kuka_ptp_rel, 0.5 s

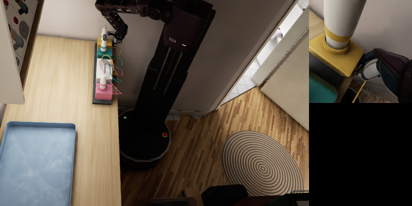R joints -16 70 -104 95 -12 -38 -96, -139 -405 51, 24 5 -97, -87 -42 -24, 6, tips 11 31 104, 20 50 105, 3 49 104, -8 36 47, -18 35 43. Torso joints 923. Base. Camera 1213 37 1290, -64 -2 -77, -32 92 24

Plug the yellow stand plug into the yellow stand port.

PTP_REL {A1 0.05, A2 0.16, A3 0.04, A4 -0.52, A5 -0.08, A6 0.71, A7 0.08}
GRIP(0.0)
SET_index({index_x -0.7, index_y -0.8, index_z -0.9})
